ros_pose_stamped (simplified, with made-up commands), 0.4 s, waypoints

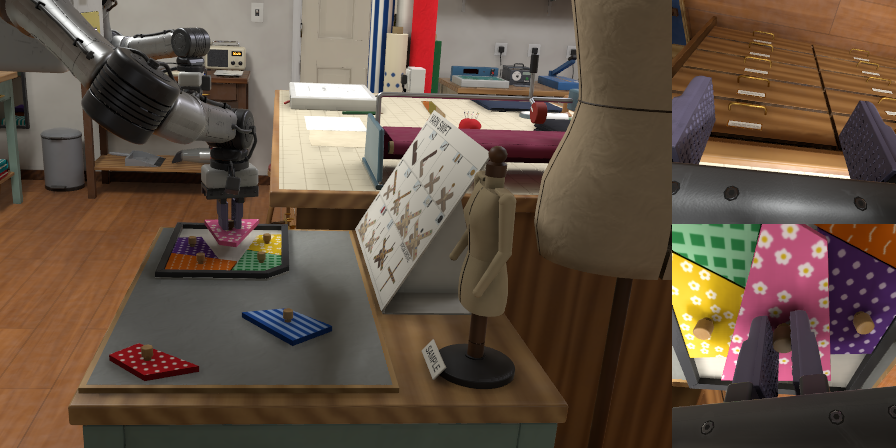R 381 -200 74, 0 0 -100, -95 -31 0, 13. L 243 378 180, 0 0 -100, 0 100 0, 94. Base. Camera 474 -1484 482, 8 95 -30, 100 -7 4
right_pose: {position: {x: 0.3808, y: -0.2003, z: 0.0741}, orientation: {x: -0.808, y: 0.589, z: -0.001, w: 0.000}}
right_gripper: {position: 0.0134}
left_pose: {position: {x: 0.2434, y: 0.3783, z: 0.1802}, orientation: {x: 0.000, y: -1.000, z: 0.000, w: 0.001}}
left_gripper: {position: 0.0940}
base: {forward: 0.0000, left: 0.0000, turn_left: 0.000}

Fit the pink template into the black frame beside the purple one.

right_pose: {position: {x: 0.3785, y: -0.1942, z: 0.0531}, orientation: {x: -0.822, y: 0.569, z: 0.002, w: 0.000}}
right_gripper: {position: 0.0003}
left_pose: {position: {x: 0.2432, y: 0.3781, z: 0.1800}, orientation: {x: 0.000, y: -1.000, z: 0.000, w: 0.000}}
base: {forward: 0.0000, left: 0.0001, turn_left: 0.000}
